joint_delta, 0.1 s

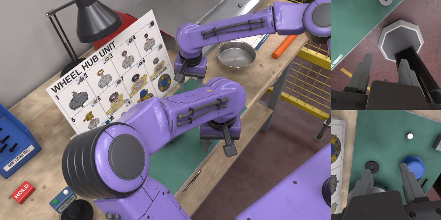R joints 115 15 50 74 -32 -82 116, 584 -100 100, 0 0 -100, -75 -66 0, 49. L joints 142 14 59 121 -28 -69 60, 335 6 157, 0 0 -100, -62 -79 0, 48. Torso joints 790. Base. Camera 40 319 888, 52 -30 -80, -57 -82 -7

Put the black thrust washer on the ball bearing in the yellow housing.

R480452490453518511607500 L499500500499500500499500 B500500500
